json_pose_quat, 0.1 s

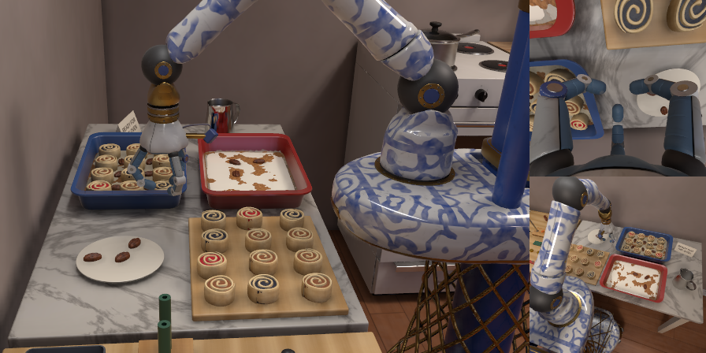R 558 -35 88, -1 0 -100, 56 83 -1, 37, tips 0 -26 132, 23 13 132, -23 14 132. Base. Camera 539 1087 631, -14 -90 -41, -99 13 5
{"arm": {"position": [0.558, -0.035, 0.088], "rotation": [0.006, -0.294, -0.956, 0.002], "gripper": 0.037, "thumb": [0.000, -0.026, 0.132], "index": [0.023, 0.013, 0.132], "middle": [-0.023, 0.014, 0.132]}, "base": [0.000, 0.000, 0.000]}

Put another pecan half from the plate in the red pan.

{"arm": {"position": [0.593, 0.015, 0.084], "rotation": [0.001, -0.240, -0.971, 0.002], "gripper": 0.038, "thumb": [0.000, -0.027, 0.132], "middle": [-0.024, 0.014, 0.133]}}
